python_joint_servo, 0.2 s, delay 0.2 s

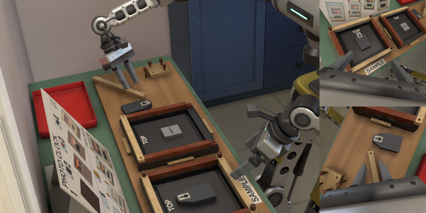R joints 82 49 -103 47 -58 89 -127, 483 -380 65, -24 41 -88, 86 51 0, 35. L joints 10 73 -18 134 -109 56 3, 388 213 143, 45 -46 -77, -71 -71 0, 110. Torso joints 435. Base. Camera 872 1083 955, -26 -79 -55, -93 36 -8
right.servo_j([1.424, 0.847, -1.791, 0.817, -1.006, 1.550, -2.215])
right.gripper.move(0.035)
left.servo_j([0.170, 1.278, -0.323, 2.337, -1.906, 0.970, 0.044])
left.gripper.move(0.110)
torso.move(0.435)
base.move(0.000, 0.000, 0.000)

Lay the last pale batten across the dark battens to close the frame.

right.servo_j([1.406, 0.833, -1.789, 0.794, -1.007, 1.544, -2.235])
